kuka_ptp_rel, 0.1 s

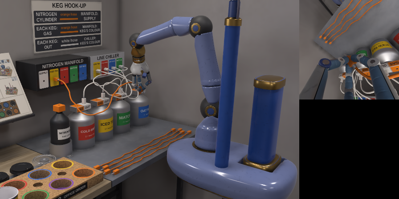R joints -14 7 -11 103 -18 65 -12, 480 -54 295, 11 -30 -95, 93 36 -1, 9, tips 0 -9 144, 13 6 145, -13 6 145. Torso joints 581. Base. Camera -568 1346 702, 56 -79 -26, -81 -58 2

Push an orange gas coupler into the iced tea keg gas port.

PTP_REL {A1 -0.05, A2 -0.36, A3 0.06, A4 -1.97, A5 1.95, A6 0.00, A7 2.76}
GRIP(0.0)
SET_index({index_x -0.9, index_y 0.1, index_z 0.0})
